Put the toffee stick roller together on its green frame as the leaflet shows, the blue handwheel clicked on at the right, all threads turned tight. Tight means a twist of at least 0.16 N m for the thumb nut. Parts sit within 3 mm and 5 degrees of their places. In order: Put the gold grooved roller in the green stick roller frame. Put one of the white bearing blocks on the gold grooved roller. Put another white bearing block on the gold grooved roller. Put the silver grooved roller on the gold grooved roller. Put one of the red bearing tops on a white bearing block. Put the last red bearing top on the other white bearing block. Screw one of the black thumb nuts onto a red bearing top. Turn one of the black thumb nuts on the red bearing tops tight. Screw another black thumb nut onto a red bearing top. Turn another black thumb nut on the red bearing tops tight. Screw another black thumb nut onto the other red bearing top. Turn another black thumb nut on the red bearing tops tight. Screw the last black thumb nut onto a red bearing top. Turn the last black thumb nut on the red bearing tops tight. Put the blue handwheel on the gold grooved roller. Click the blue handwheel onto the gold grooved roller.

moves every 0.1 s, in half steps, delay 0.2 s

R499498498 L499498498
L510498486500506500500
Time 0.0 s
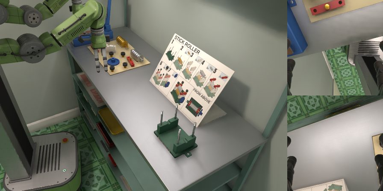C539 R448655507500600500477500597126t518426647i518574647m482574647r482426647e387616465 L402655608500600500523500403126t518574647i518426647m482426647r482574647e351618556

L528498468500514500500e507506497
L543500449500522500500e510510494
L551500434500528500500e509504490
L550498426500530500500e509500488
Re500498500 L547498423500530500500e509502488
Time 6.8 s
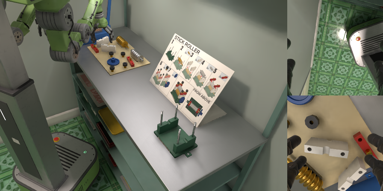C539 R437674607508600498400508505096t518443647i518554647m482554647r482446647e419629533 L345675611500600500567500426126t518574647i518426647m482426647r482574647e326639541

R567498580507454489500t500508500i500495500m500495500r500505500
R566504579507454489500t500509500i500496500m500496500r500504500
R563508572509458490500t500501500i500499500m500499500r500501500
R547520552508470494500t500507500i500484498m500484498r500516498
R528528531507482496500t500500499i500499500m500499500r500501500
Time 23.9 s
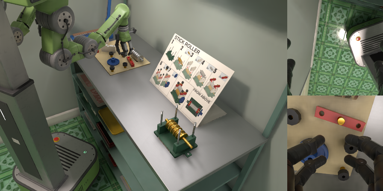C539 R470680575500600500565499424029t518478647i518522647m482522647r482478646e429638512 L345675611500600500567500426126t518574647i518426647m482426647r482574647e326639541

R436486588502488500500
R438486588502490500500
R438488588502492500500
R438488586502492500500
R438488586502492500500
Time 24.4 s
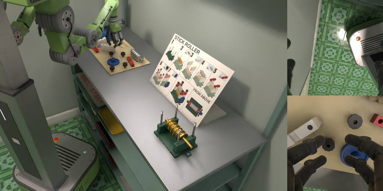C539 R453677599500600499573499432029t518478647i518522647m482522647r482478646e427634528 L345675611500600500567500426126t518574647i518426647m482426647r482574647e326639541

R438488586504494501500
R438490586504496501500
R441494585
R444500579504498501500
R457514560
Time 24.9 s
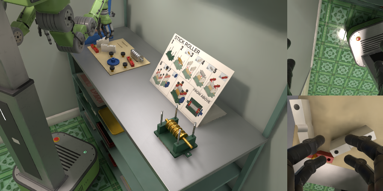C539 R436675623500600498577499436029t518478647i518522647m482522647r482478646e423627547 L345675611500600500567500426126t518574647i518426647m482426647r482574647e326639541

R475524535
R492518515
hold
hold
hold
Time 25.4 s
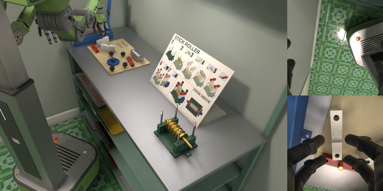C539 R428679635500600499577500437029t518478647i518522647m482522647r482478646e419622559 L345675611500600500567500426126t518574647i518426647m482426647r482574647e326639541

hold
hold
R501500496
R503500495
hold
hold
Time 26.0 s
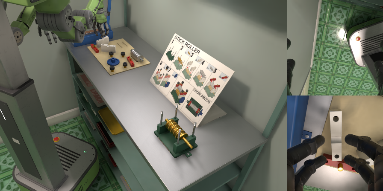C539 R428679635500600500577500437029t518478647i518522647m482522647r482478646e419623558 L345675611500600500567500426126t518574647i518426647m482426647r482574647e326639541

R501498496
hold
R501506496
R499522496
R499534494
R501538496
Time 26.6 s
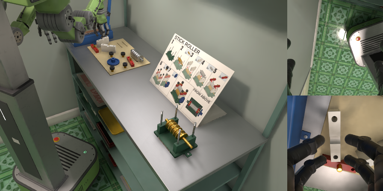C539 R428680635500600500577500436029t518478647i518522647m482522647r482478646e420623558 L345675611500600500567500426126t518574647i518426647m482426647r482574647e326639541

R501532496
R499524496
R501516496
hold
hold
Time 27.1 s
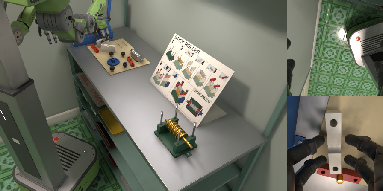C539 R428689634500600500577500436029t518478647i518522647m482522647r482478646e419627557 L345675611500600500567500426126t518574647i518426647m482426647r482574647e326639541

hold
R499498498
Rt500506500i500495500m500495500r500505500
hold
Rt500506500i500495500m500495500
Rt500506500i500495500m500494500r500505500
Rt500501500i500495500m500494500r500505500
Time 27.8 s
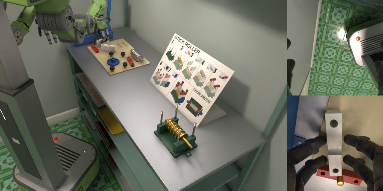C539 R428689634500600500577500437022t518482647i518520647m482519647r482481646e419628557 L345675611500600500567500426126t518574647i518426647m482426647r482574647e326639541

Ri500499500m500499500
Rt500508497i500491497m500490496r500508497
Rt500523489i500472486m500472485r500527486
Rt500534480i500457472m500457471r500542472
Rt500536477i500453466m500453465r500546467
R501494496r500544468
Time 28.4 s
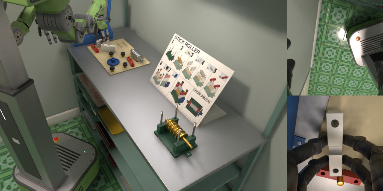C539 R428689634500600500577500437014t518486647i518516646m482515646r482485646e419628557 L345675611500600500567500426126t518574647i518426647m482426647r482574647e326639541

R501488496
R500478498
R500470498
R500462498
R501456496
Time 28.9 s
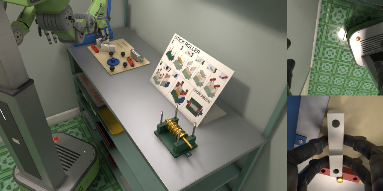C539 R428687634500600500577500437013t518487646i518516646m482515646r482486645e419627557 L345675611500600500567500426126t518574647i518426647m482426647r482574647e326639541

R501460496
R501478496
hold
hold
Re499498504 Le501498502
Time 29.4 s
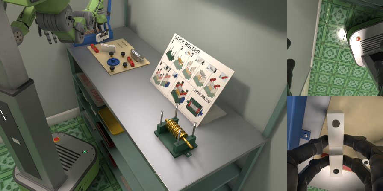C539 R428679634500600500577500437013t518487646i518516646m482515646r482486645e419623557 L345675611500600500567500426126t518574647i518426647m482426647r482574647e326639541

R499488498e499492504 L500490498e501490502
R499474498e500476502 L501474496e501476502
R501458496e500462502 L501458496e501464502
R501446496t500534479i500453465e500454502 L501448496e501458506
R501448496e500454502 L499450498e501458504
R501454496e500454502 L500456498e501458504
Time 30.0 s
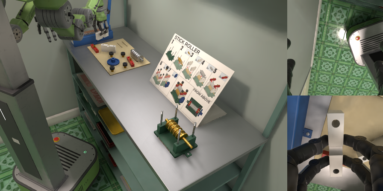C539 R428674634500600500577500437013t518487646i518516646m482515646r482486645e419619558 L345670611500600500567500426126t518574647i518426647m482426647r482574647e326634541

R501456496e500454502 L500458498e501458502
R500458498e500456502 L500458498e500458502
R499470498e500462502 L499470498e500464500
R499486496 L501486496
hold
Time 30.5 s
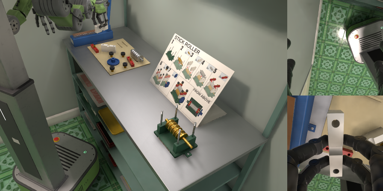C539 R428662634500600500577500437013t518487646i518516646m482515646r482486645e419607558 L345658611500600500567500426126t518574647i518426647m482426647r482574647e326623541

hold
hold
hold
B499499499
B492496491
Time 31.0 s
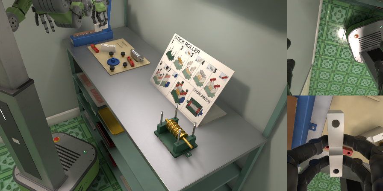C539 R428660634500600500577500437013t518487646i518516646m482515646r482486645e419605557 L345656611500600500567500426126t518574647i518426647m482426647r482574647e326620541

R501496496 B483492480
B479491476
B486493484
L499496494
hold
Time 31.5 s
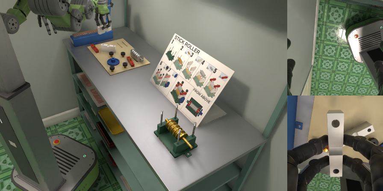C539 R436660623500600500574500432013t518487646i518516646m482515646r482486645e422605548 L351656604500600500563500422126t518574647i518426647m482426647r482574647e328620536

hold
hold
hold
hold
hold
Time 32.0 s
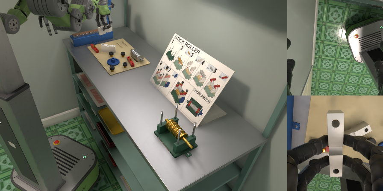C539 R436661624500600499574500432013t518487646i518516646m482515646r482486645e423605547 L352657605500600499563499422126t518574647i518426647m482426647r482574647e329620535

hold
hold
R514490483500506500500
R530478460500514500500
R547476433500528500500
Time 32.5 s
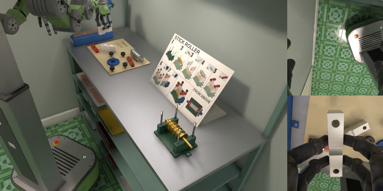C539 R436660622500600500573500432013t518487646i518516646m482515646r482486645e423605546 L352656604500600500563500422126t518574647i518426647m482426647r482574647e328620535

R559482415500538500500
R567488407498544500500
R569490409498546500500 L501498496
R568492411498548501500
R568492411496548501500
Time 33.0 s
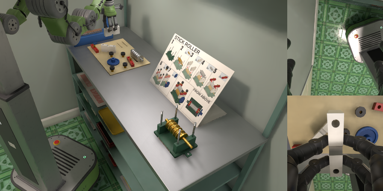C539 R451655603500600501549501413013t518487646i518516646m482515646r482486645e428612533 L352656603500600500563500422126t518574647i518426647m482426647r482574647e328620535

R568490411496548499500
R569490409498548500500
R569492407498548500500
R567492407496546499500t500533480i500453464r500543469
R569490409496546501500
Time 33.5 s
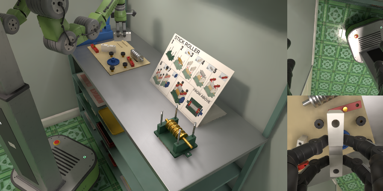C539 R469653580500600501507501400013t518487646i518516646m482515646r482486645e433616517 L352656604500600500563500422126t518574647i518426647m482426647r482574647e328620535

R568492411498548501500
R568492411498548500500
R567492409498548500500
R567490409498548500500
R567490409498546500500
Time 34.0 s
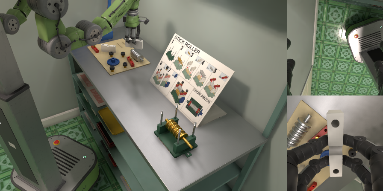C539 R487652556500600500464500407013t518487646i518515646m482515646r482486645e437616504 L352656604500600500563500422126t518574647i518426647m482426647r482574647e328620535

R566490411498546500500
R566492411498546500500
R566490413498548500500
R566490411498548500500
R564490410498546500500
